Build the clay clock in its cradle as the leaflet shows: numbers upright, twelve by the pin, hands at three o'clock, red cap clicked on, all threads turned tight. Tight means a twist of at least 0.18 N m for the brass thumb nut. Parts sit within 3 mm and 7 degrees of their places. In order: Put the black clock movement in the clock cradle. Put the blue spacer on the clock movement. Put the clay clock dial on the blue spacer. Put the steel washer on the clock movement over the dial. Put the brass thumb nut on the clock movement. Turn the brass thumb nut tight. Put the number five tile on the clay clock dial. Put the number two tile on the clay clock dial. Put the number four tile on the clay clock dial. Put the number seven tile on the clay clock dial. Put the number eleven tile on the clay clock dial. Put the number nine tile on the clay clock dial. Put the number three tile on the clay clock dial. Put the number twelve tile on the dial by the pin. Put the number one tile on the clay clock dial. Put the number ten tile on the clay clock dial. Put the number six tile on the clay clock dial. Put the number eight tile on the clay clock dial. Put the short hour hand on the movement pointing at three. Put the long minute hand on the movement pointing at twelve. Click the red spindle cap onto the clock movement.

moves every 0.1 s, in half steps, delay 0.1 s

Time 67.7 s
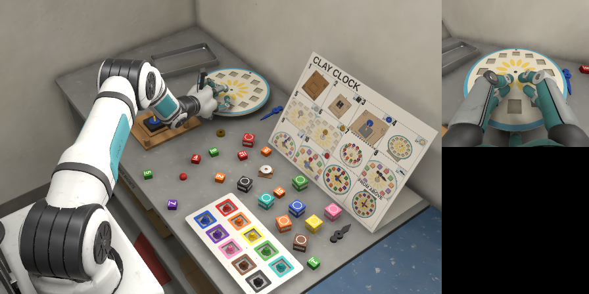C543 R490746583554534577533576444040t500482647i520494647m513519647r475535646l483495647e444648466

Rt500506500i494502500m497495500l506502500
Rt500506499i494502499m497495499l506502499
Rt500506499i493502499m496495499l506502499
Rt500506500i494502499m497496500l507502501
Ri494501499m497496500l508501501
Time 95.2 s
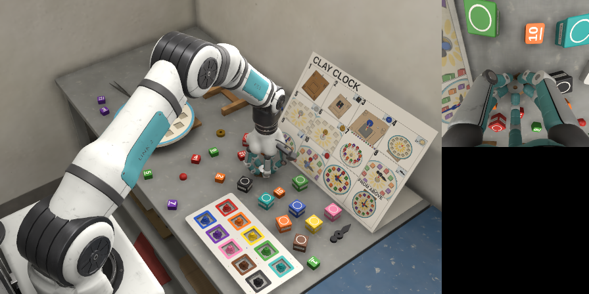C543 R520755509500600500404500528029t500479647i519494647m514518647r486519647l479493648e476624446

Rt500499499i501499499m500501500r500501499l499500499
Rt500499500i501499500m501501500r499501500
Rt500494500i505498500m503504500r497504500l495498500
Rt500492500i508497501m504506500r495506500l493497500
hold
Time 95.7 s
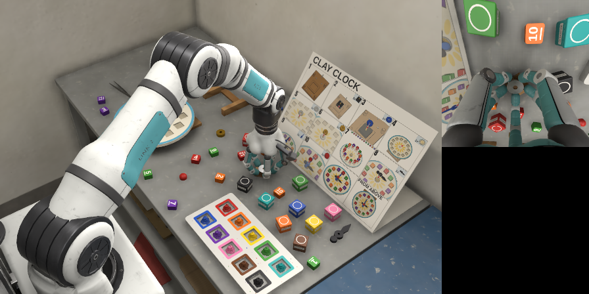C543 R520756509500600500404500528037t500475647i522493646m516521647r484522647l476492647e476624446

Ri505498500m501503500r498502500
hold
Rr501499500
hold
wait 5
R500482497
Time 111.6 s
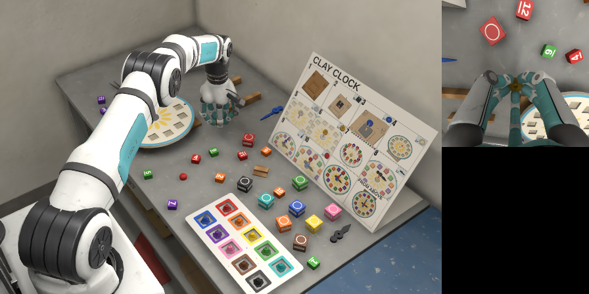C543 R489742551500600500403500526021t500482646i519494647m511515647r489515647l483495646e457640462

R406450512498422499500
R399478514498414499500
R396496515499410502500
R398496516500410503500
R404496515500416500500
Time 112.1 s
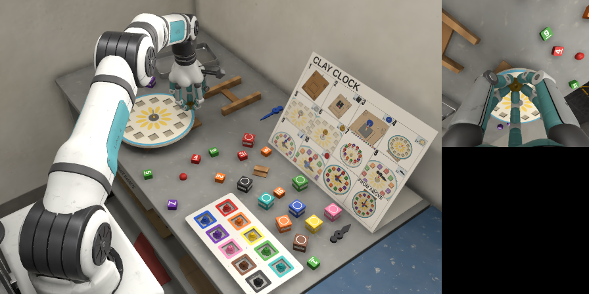C543 R465731555500600500410500457021t500482646i519494647m511515647r489515647l483495646e446631462

R410496513500422500500
R423498510502432501500i482507489r512486489l517503490
R437498509502444501500
R449498506500456500500
R462498503500466500500
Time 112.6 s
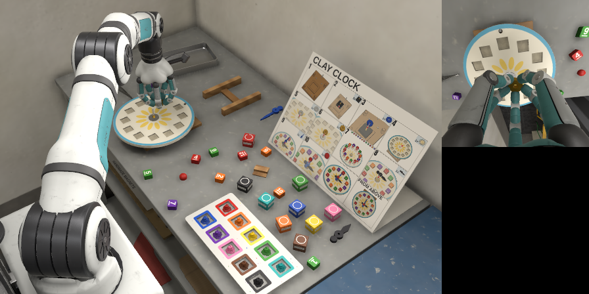C543 R443731559500600500457500410021t500482646i519494647m511515647r489515646l483495646e436632464

R479498501502482501500
hold
hold
R501496496500500500500
hold
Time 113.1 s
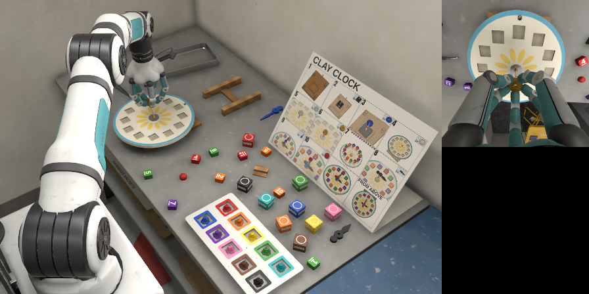C543 R438731560500600500471500404021t500482646i519494647m511515647r489515646l483495646e433632464

hold
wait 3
R501512498
R501526498
R501530498
R501524498i482507489r513487490l517502490
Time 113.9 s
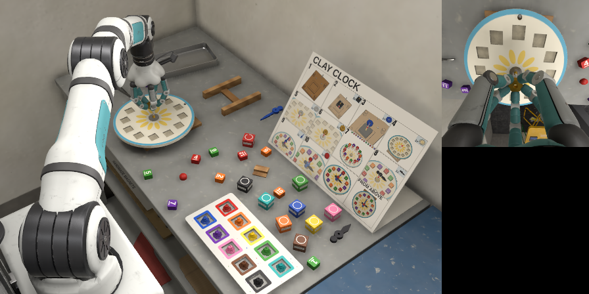C543 R438735560500600500471500404021t500482646i519494647m511515647r489515646l483495646e433634465

R501522496
R500518497
R500518497
R500516497
R500512497
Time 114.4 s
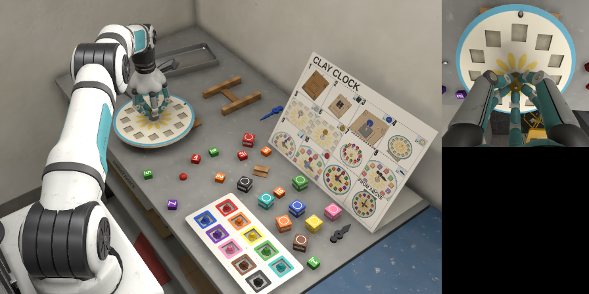C543 R438741561500600500471500404021t500482646i519494647m511515647r489515646l483495646e433639466

R500508497
R500506497
R498504496
R498502496
hold
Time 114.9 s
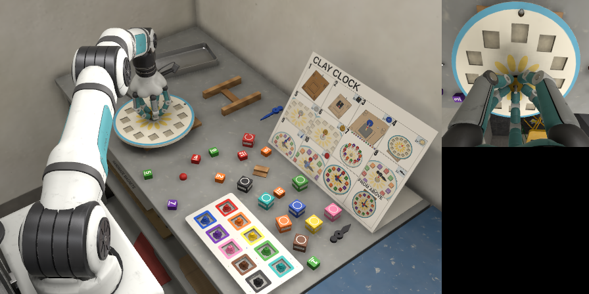C543 R438744561500600500471500404021t500482646i519494647m511515647r489515646l483494646e434641466

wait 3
R498500496500544500500
R500500497500588500500
R500500497500606500500
R500500497500608500500
R500500497500608500500
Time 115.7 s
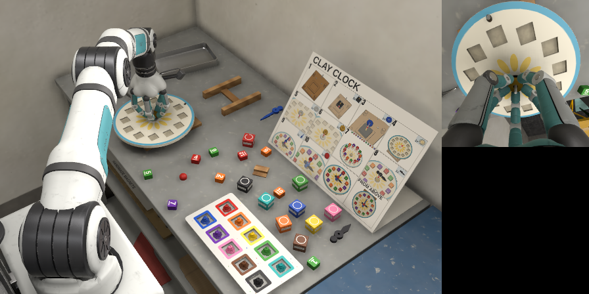C543 R438744561500600500428500430021t500481646i519494647m511514647r490515646l483495646e433641466

R500500497500608500500
R500500497502608501500
R501500496502608501500
R501500496500608500500
R500500497500608500500t501513492i483508489m487485488r512487490l517502491
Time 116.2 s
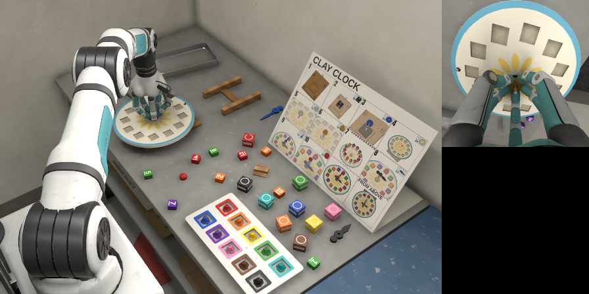C543 R438744561500600500402500521021t500482646i519494646m511514647r490515646l483495646e434641466

R498500496500608500500
R499500494500608500500
R501500496500608500500
R501498496500608500500
R501498496500608500500
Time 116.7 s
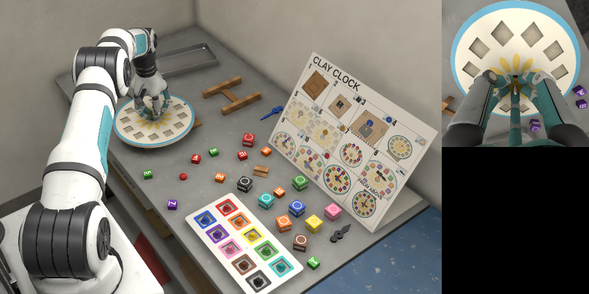C543 R439744561500600500464500593021t500482646i519494646m510515646r489515646l483494646e434641466

R499500494500608500500
R499500494502606501500
R499498494502606501500
R499498494500608500500
R498500496500608500500
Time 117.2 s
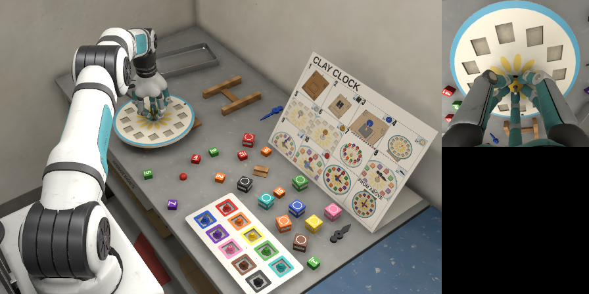C543 R439744561500600501558500581021t500482646i519495646m510515646r489515647l483495646e434640466

R498500496500606500500
R498498496500606500500
R498500496500608500500t501512494i482506490m488484489r513487490
R498500496502608501500
R498500496502606501500t501511495i485505492m490486491r511489492l514502493
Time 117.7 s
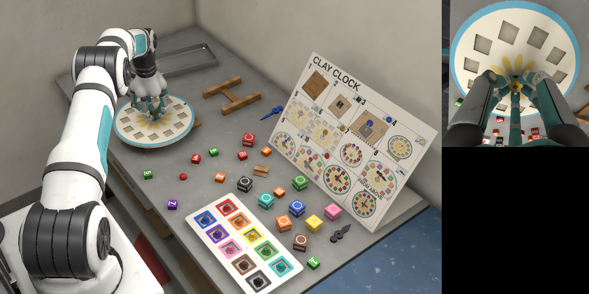C543 R439744561501600500600499495021t500482646i519494646m511515646r489515646l483495646e433641466

R498500496500606500500t500505498i493503497m495494497r505495497l506501497
R498500496500608500500t500500499i500501500m499500500r499500500l499500500
R498500496500608500500i500501500m500501500r499500500
R498500496500606500500t500499499i500501499r499500500
R498500496500580500500i500501499m500501499r499501500l499499500
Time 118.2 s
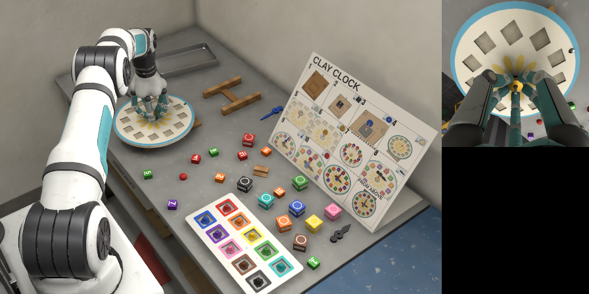C543 R438744560500600500551500414024t500480646i520493647m512516647r489516647l481495646e433641466

R500498497500538500500t500498500i502500499m500502499r499502500l498498500
R500496497502482501500t500497500i503499499m501503499r498503500l496498500
R500496497502430501500t500497500m501503499l497499500
R500496497500400500500t500499500m501502500r498502500
R500498497500394500500t500499501i500500501r499502500
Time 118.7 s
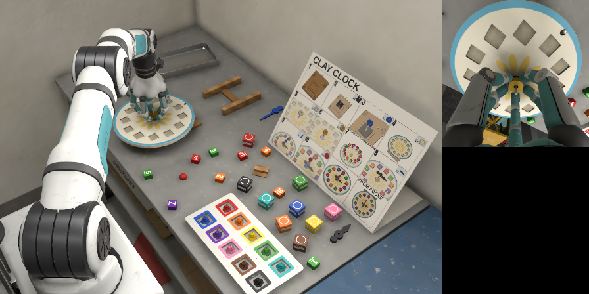C543 R438744560500600500540500408030t500477646i523493646m513519646r487518647l478493646e434641466

R500498497500394500500i500500501m501501501l499499500
R500496497500392500500
R500496497500392500500t500499500
R500496497500394500500
R500498497500394500500
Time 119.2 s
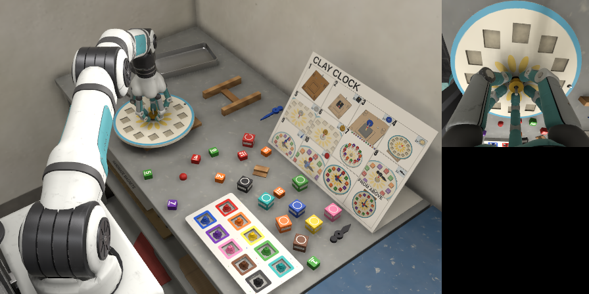C543 R438744560500600500599500483033t500476647i524493647m514520647r486520647l477492646e433641466

R500498497500392500500
R500496497502392501500
R500496497502394501500
R500496497500394500500
R498498496498392499500
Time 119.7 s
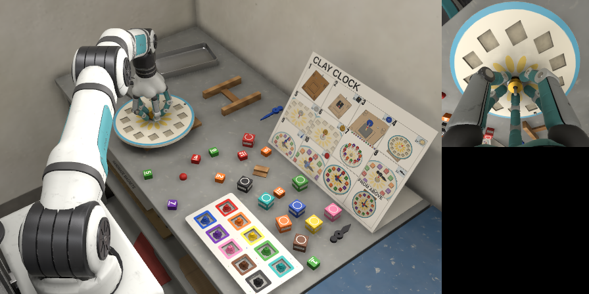C543 R438744561500600500568500573034t500475647i524493647m514520647r486520647l477492646e434641466

R498498496500392500500
R500498497500394500500
R500496497500394500500
R500498497500392500500
R500496497500392500500
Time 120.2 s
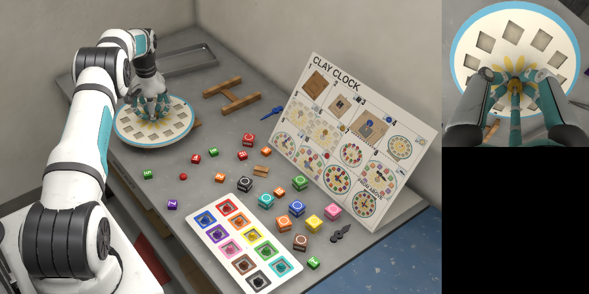C543 R438744560500600500477500597034t500475647i524493647m514520647r486520647l477492646e433641466

R500498497500394500500
R500496497500394500500
R500498497500392500500
R500496497502392501500
R498498496502394501500
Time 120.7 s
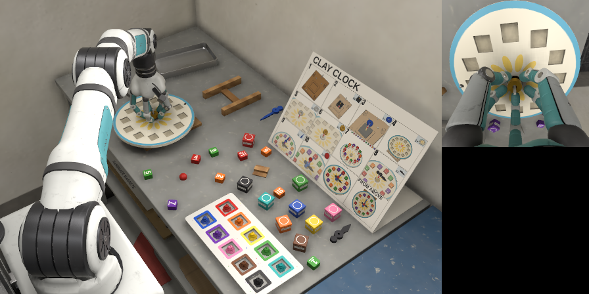C543 R438744561500600500406500533034t500475647i524493647m514520647r486520647l477492646e433641466

R500496497500394500500
R501498496501392498500
R500498497501392498500
R498496496500394500500t500503500i497500500m498497500r502497500l502501500
R498498496500394500500t500505500i495501500m497495500r503495500l504502500
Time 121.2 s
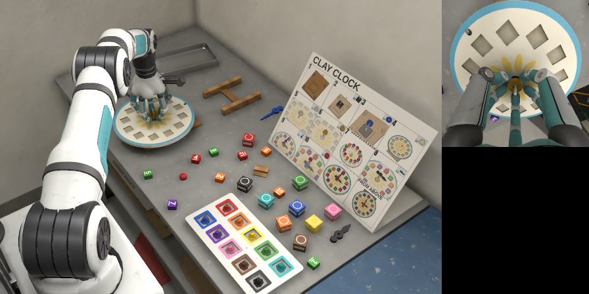C543 R438744561500600500421500439034t500475647i524493647m514520647r486520647l477492646e433641466

R500498497500406500500t500505500i495501500l504502500
R501496496500444500500t500505500i495502500m497495500r503495500l505502500
Rt500500499i499500499m497495500r503495500l505501500
Rt500500499m498497499r501500499l505501500
Rt500506497i492502496m496495496r505495496l506502497
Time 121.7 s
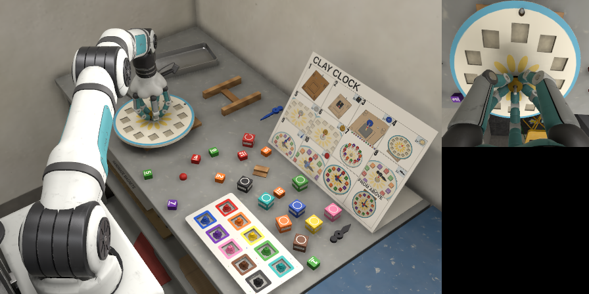C543 R438744560500600500473500404024t500479647i520494648m511515648r488515648l481494647e434641466

R500498497500514500500t500511496i484505493m492490493r509490493l511504493
R500498497500552500500t500515493i479506489m488485489r512484489l517506489
R500496497500588500500i480506489l517505489
R498496496500606500500m488485489l517504490
R498496496500608500500l517503490
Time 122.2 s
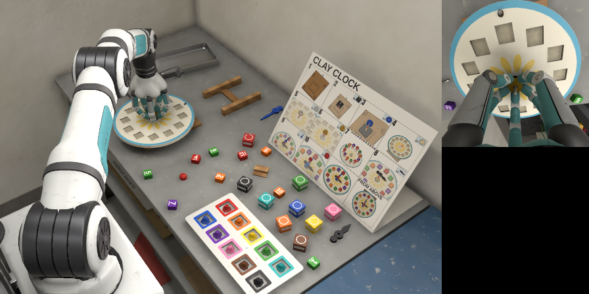C543 R438744560500600500441500419021t500481646i519494647m511514647r489514647l483496646e434641466

R498496496500608500500
R498496496500608500500
R498496496500606500500
R498496496500606500500
R499496494500608500500
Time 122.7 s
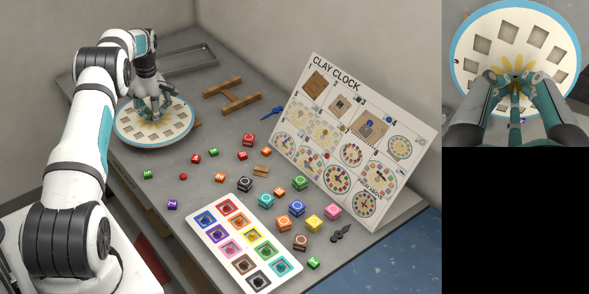C543 R438744561500600500400500505020t500481646i519494647m511514647r489514647l482495646e434641466

R499496494500608500500
R498496496500608500500i482507489r512486489l518503489
R498498496500608500500
R498496496500606500500
R498496496500606500500
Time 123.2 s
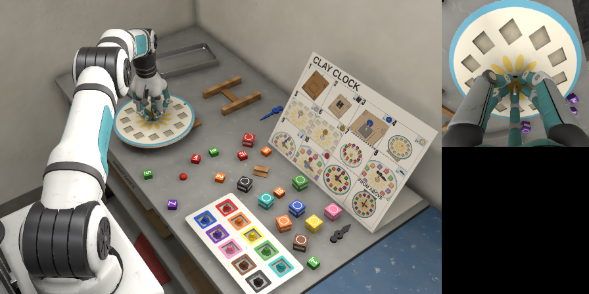C543 R438745561500600500450500587020t500481646i519494647m510514647r489514647l482495646e434641466

R498496496500608500500
R497496495500608500500
R497496495500606500500
R497496495500606500500i482505490r513485489l518502489
R497496495500608500500
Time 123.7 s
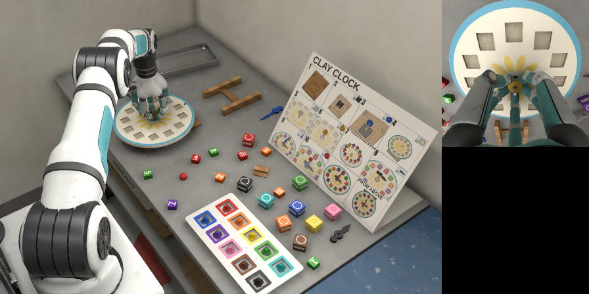C543 R439745561500600500545500589021t500481646i519495646m510515647r488514647l482495646e434641466

R495496496500608500500
R497496498500608500500
R497496498502608501500
R495496496503606500500
R495496496500606500500
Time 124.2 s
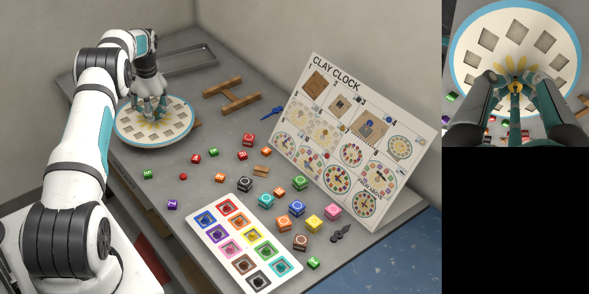C543 R439745561500600500599500511021t500481646i519494647m510515647r489514647l482495646e434641466

R497496498500608500500t500509495i486504493m491488492r510489492l514501493
R497496498500608500500t500503499i495502498m497496498r503496498l505500498
R497496498500606500500t500499500i500500499m500501500r499500500l499500500
R498498496500606500500i500500499r499500500
R498498496500604500500i500500499m500500499r499500499
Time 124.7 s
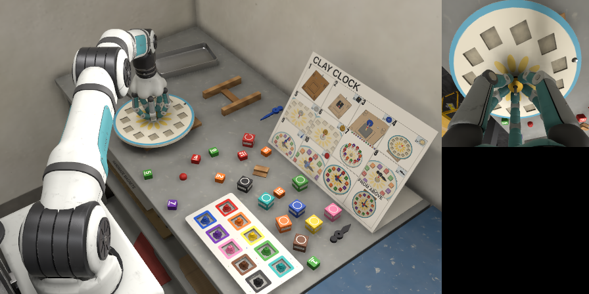C543 R438745561500600500564500423023t500480647i520494647m512516647r488515647l482495646e433641466

R498498496500572500500t500499500i500500499m500500499r499501500l499499500
Rt500497500i502500500m501502500r498503500l497498500
R500496497500472500500t500495500i504499500m501503500r498503500l496498500
R500496497500422500500t500497500m501503499
R500498497502398501500i501499500m501503500r499503500
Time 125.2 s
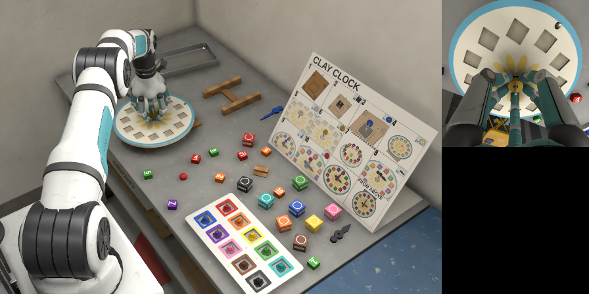C543 R438745560500600499526499404029t500476647i523493647m513518647r486517647l479494646e433642467

R500498497502394501500m501502500l499499500
R500496497500392500500
R500496497500392500500
R500498497500394500500
R500498497500394500500
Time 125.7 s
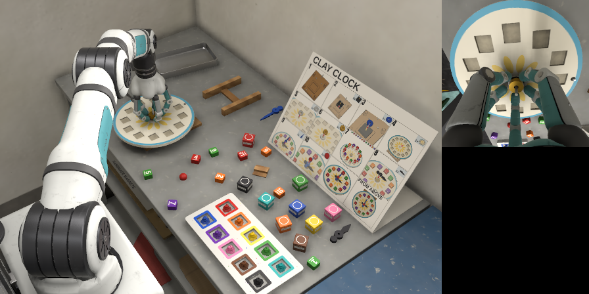C543 R438745560500600500595500467034t500475647i524492647m514520647r485520647l477493646e433642466

R500496497500392500500
R500496497502392501500
R500496497502394501500
R501498496500394500500
R499498494500392500500
